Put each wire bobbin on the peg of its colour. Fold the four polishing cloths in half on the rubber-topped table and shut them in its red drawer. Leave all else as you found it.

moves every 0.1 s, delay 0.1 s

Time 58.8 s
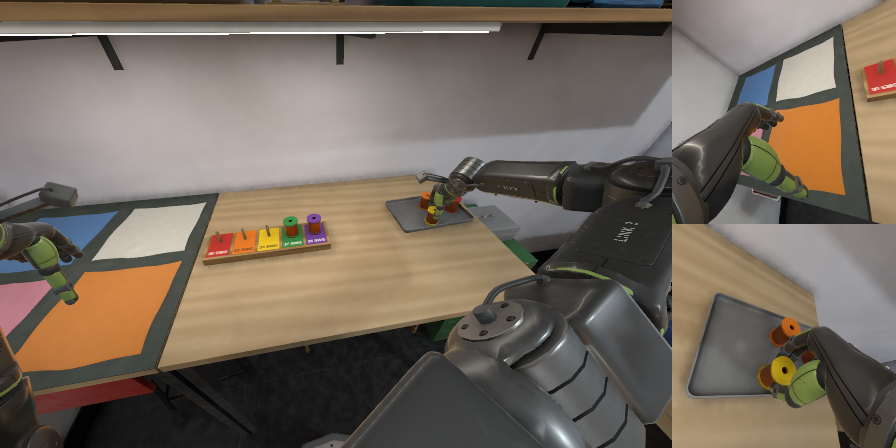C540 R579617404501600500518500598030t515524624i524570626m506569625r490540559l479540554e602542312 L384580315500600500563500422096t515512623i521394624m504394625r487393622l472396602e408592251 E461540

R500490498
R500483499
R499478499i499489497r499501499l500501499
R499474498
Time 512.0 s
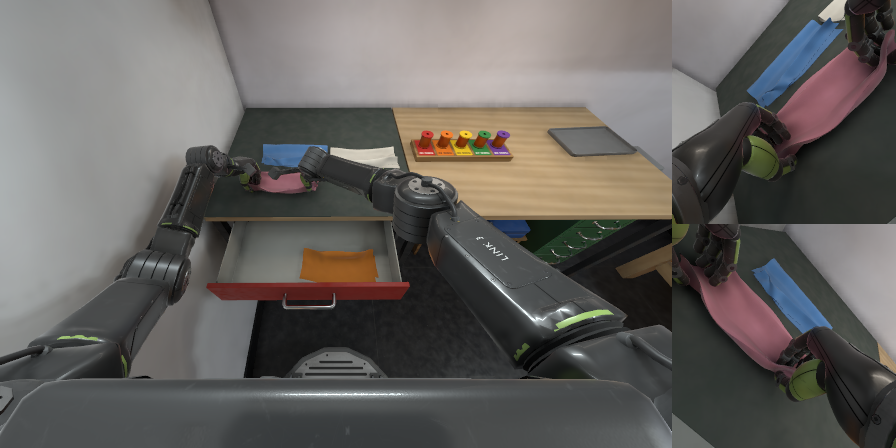C554 R476641388499600503475497597005t516541621i521559624m504564624r488562622l472564609e534573309 L430641393501600504474504403024t515471624i521433625m504432625r487437622l473435609e419600292 E500554

Rm500498500r500497500l500497500 Lt500499500i500501500m500501500r500501500l500501500
Rt500499501r500497500l500497500 Lt500494498i500503499m500502499r500502500l500502500
Rt499497501i500501500 Lt500498500i500502500m500501500r500504500l500503500
Rt499495502r500498500 Lt500494498i500504499m500502499
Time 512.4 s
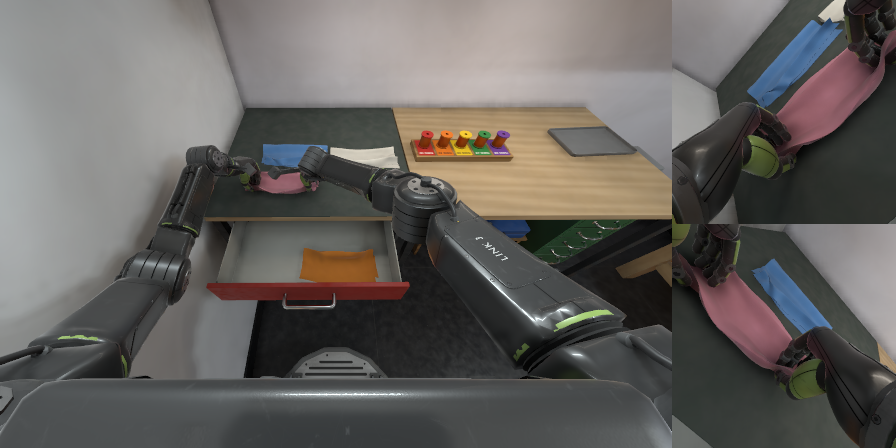C554 R475641388499600504475496597003t516542621i521558624m504562624r488559622l472561609e534573309 L430641393501600504474504403017t515467623i521436625m504434625r488439622l473437609e419600292 E500554

Rt499495502i500502501m500500501l500499500 Lt501491498i500505499m500503500
Rt499496502 Lt501490497i500506498m500504499
Rt500497501r500499500 Lt499507502i500498501m500501501r500495500l500496500
Rl500499500 Lt499511503
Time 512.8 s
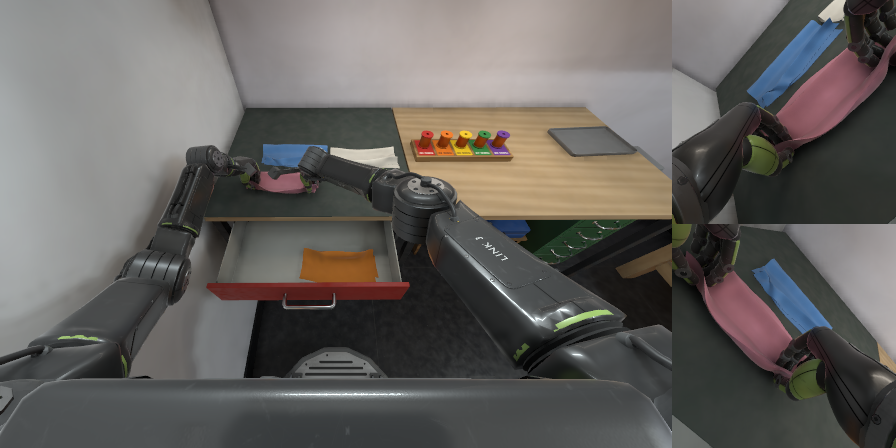C554 R476641388499600504475496597009t515536624i521560625m504562625r488557622l472559609e534573309 L430641393501600504474504403004t516459621i521441624m504438624r488441622l473438609e419600292 E500554

Rr500498500l500498500 Lt499512503i500495502
Lt500504501
Li500499500
Rt500501500i500499500m500499500 Lt500498500i500502500r500504500l500504500
Rt500505499i500497500m500498500 Lt500493499i500504499m500502500r500507500l500507500
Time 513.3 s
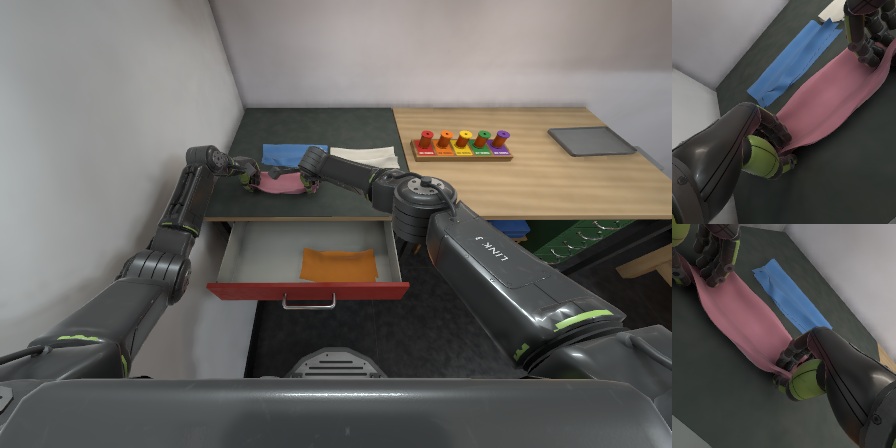C554 R476641388499600504475496597011t515535624i521560625m504562625r488555622l472557609e534573309 L430641393501600504474504403019t515470625i521436626m504437625r488436622l473434609e419600292 E500554

Lt500497500i500503500r500503500l500502500
Rt500503499 Lt500494498i500503499m500502499r500505500l500504500
Rt500502499i500498499m500499499r500499500l500499500 Lt500498500i500503500m500504500r500501500l500501500
Rt501506498i500496498m500497499 Lt500497500i500501500m500501500r500504500l500504500
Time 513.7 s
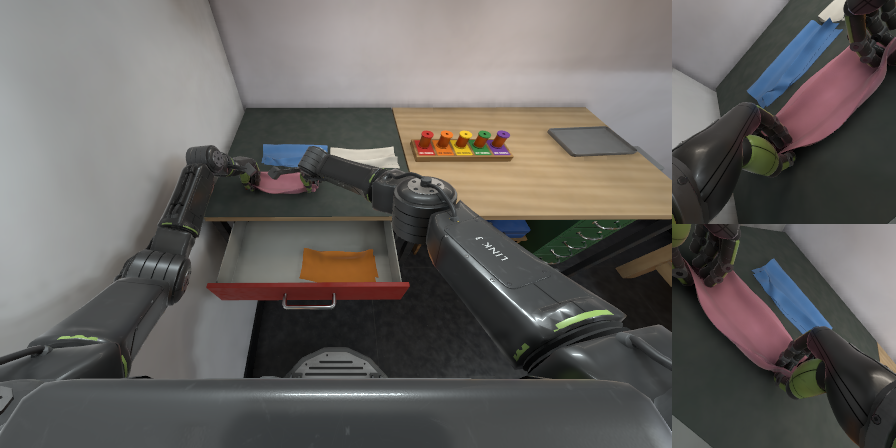C554 R476641388499600504475496597004t515539623i521557625m504560625r488555622l472557609e534573309 L430641393501600504474504403011t515466624i521440625m504439625r488441622l473439609e419600292 E500554

Rt501510497i499495498 Lt501494498i500503499m500502499
Rm500497499 Lt501487496i500506498m500503499r500503500l500503500
Lt501488496i500507498m500504499r500502500
Ri500495498
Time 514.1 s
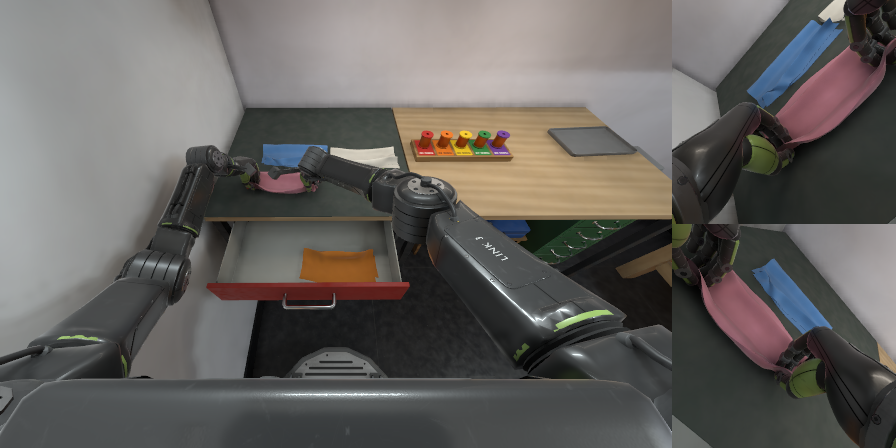C554 R476641388499600504475496597000t515542622i521556624m504558625r488554622l472556609e534573309 L430641393501600504474504403001t516459622i521443624m504442624r488445622l473443609e419600292 E500554

Rt501508497r500499500l500499500 Ll499501500
Lt500492497i499506498m500503499r500501500l499502500
hold
Lr500501500l500501500
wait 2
L501498499
R502497498501500501500 L501497499501500500500
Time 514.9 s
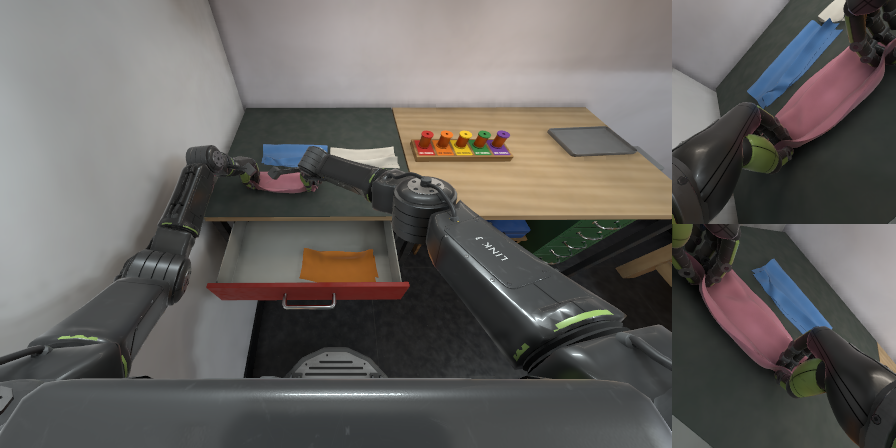C554 R476641388499600504475496597000t516542622i521557624m504558624r488554622l472555609e534573309 L430641393501600504474504403000t516457622i521443625m504444625r488447622l472445609e419600292 E500554

R502495498 L501495499502500499500
R502492499501500500500 L500493498t501492497
R502490499501500500500 L500491498502500500500r500501500
R502489499502500501500 L501489499503500500500
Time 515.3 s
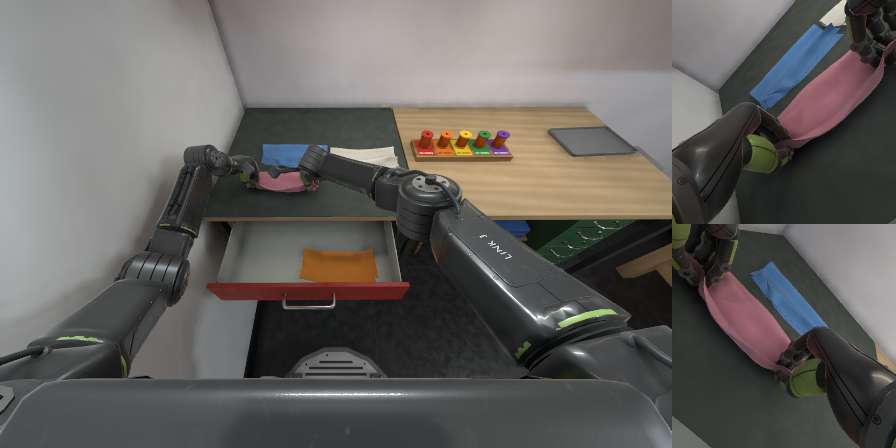C554 R476639389499600505475495597000t516542622i521557624m504558624r488554622l472555609e536572310 L430639393502600506474506404000t516457622i521443625m504444624r488447622l472445609e418600292 E500554

R502488499 L501487499504500499500
R503486499502500500500 L501485499504500499500
R503484499503500501500 L501485498504500499500
R502484499503500501500 L501485498504500499500
